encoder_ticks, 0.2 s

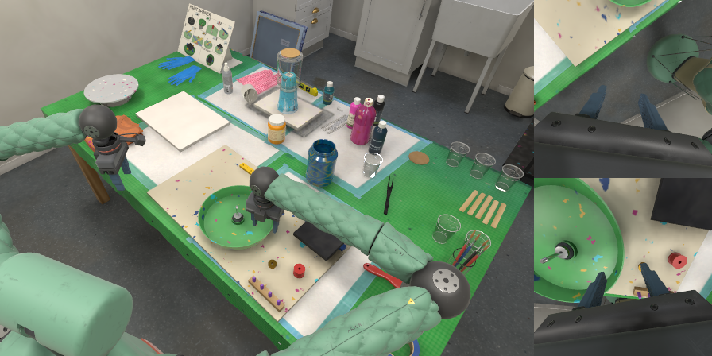R joints 105 46 -96 123 100 -88 76, 624 -126 140, 0 0 -100, 0 -100 0, 60. L joints 115 65 -81 132 119 -105 4, 497 280 317, 0 -1 -100, -92 -39 0, 57. Torso joints 473. Base. Camera 8 -401 1061, 64 28 -72, 39 -92 0
3240,2570,954,3446,3191,1049,2915,60,3352,2792,1128,3545,3402,849,2095,57,473,0,0,2048

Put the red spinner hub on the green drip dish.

3238,2643,946,3486,3179,1044,2883,57,3352,2793,1128,3545,3402,849,2095,57,474,0,0,2048
